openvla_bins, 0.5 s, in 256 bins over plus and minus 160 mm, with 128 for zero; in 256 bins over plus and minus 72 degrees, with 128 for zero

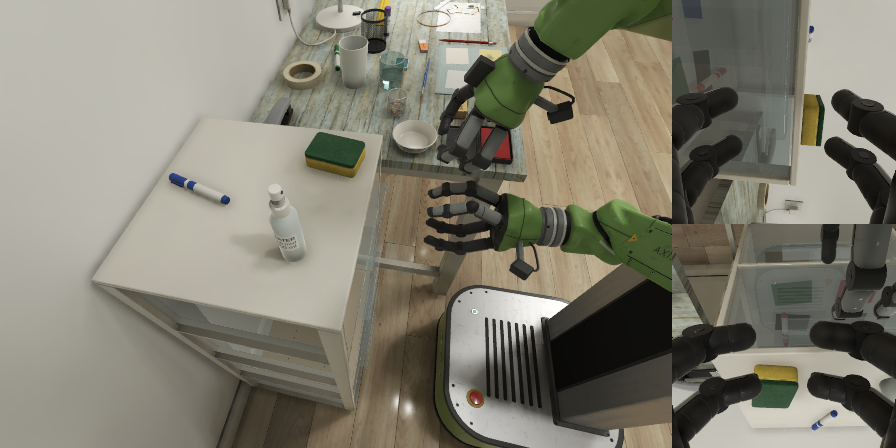R 173 -115 516, -34 46 82, -22 81 -55, 30, tips 18 -23 130, 18 23 131, -18 23 130, -18 -23 130. L 162 -10 551, -96 -9 26, -16 -58 -80, 60, tips 19 38 147, 18 -38 147, -18 -37 146, -18 38 147. Camera 656, -7 -57 -82

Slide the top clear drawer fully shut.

done
